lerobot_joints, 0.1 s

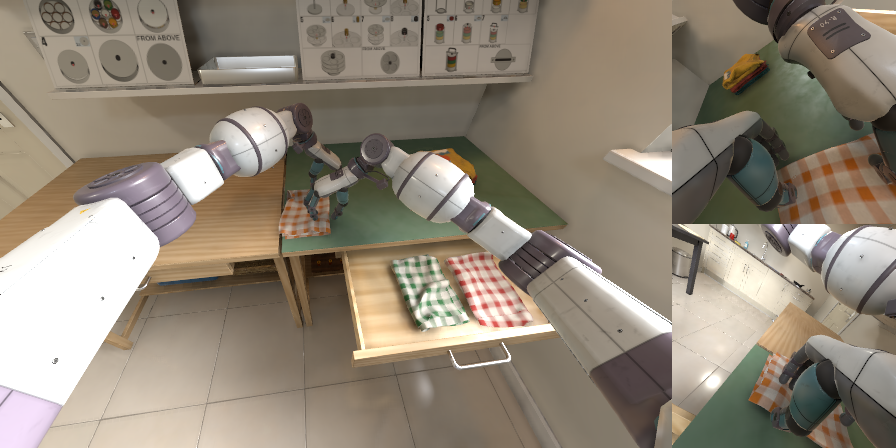R joints 84 35 -50 89 94 -71 -50, 760 -55 828, 0 18 -98, 4 98 18, 40, tips 22 28 153, 30 88 155, 6 88 155. L joints 110 10 -79 49 96 -71 -51, 905 -69 828, -1 17 -99, -7 98 17, 41, tips 21 -27 154, 30 -88 154, 6 -88 155. Torso joints 373. Base. Head -9 46. Camera 235 -12 1324, 69 -10 -72, -15 -99 0
{"right_j1.pos": 83.9, "right_j2.pos": 34.8, "right_j3.pos": -50.1, "right_j4.pos": 88.9, "right_j5.pos": 93.9, "right_j6.pos": -71.3, "right_j7.pos": -49.8, "right_grip.pos": 34, "right_thumb_x.pos": 21.5, "right_thumb_y.pos": 27.6, "right_thumb_z.pos": 153.0, "right_index_x.pos": 29.7, "right_index_y.pos": 88.4, "right_index_z.pos": 154.8, "right_middle_x.pos": 5.8, "right_middle_y.pos": 88.1, "right_middle_z.pos": 154.6, "left_j1.pos": 109.8, "left_j2.pos": 9.5, "left_j3.pos": -79.2, "left_j4.pos": 49.1, "left_j5.pos": 96.0, "left_j6.pos": -70.9, "left_j7.pos": -51.2, "left_grip.pos": 34, "left_thumb_x.pos": 21.3, "left_thumb_y.pos": -27.2, "left_thumb_z.pos": 153.6, "left_index_x.pos": 30.0, "left_index_y.pos": -88.1, "left_index_z.pos": 154.3, "left_middle_x.pos": 5.8, "left_middle_y.pos": -88.2, "left_middle_z.pos": 154.6, "t1.pos": 372.8, "forward.pos": 0.0, "left.pos": 0.0, "turn_left.pos": 0.0, "pan.pos": -8.6, "tilt.pos": 45.8}

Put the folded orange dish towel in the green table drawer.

{"right_j1.pos": 83.8, "right_j2.pos": 34.6, "right_j3.pos": -50.3, "right_j4.pos": 88.6, "right_j5.pos": 93.8, "right_j6.pos": -71.4, "right_j7.pos": -50.1, "right_grip.pos": 34, "right_thumb_x.pos": 21.7, "right_thumb_y.pos": 27.4, "right_thumb_z.pos": 153.0, "right_index_x.pos": 29.8, "right_index_y.pos": 88.3, "right_index_z.pos": 154.8, "right_middle_x.pos": 5.8, "right_middle_y.pos": 87.8, "right_middle_z.pos": 154.3, "left_j1.pos": 109.5, "left_j2.pos": 9.4, "left_j3.pos": -79.1, "left_j4.pos": 48.8, "left_j5.pos": 95.9, "left_j6.pos": -70.7, "left_j7.pos": -51.4, "left_grip.pos": 34, "left_thumb_x.pos": 21.6, "left_thumb_y.pos": -27.3, "left_thumb_z.pos": 153.6, "left_index_x.pos": 30.0, "left_index_y.pos": -87.9, "left_index_z.pos": 155.1, "left_middle_x.pos": 5.8, "left_middle_y.pos": -87.9, "left_middle_z.pos": 154.2, "t1.pos": 372.7, "forward.pos": 0.0, "left.pos": 0.0, "turn_left.pos": 0.0, "pan.pos": -8.7, "tilt.pos": 45.8}
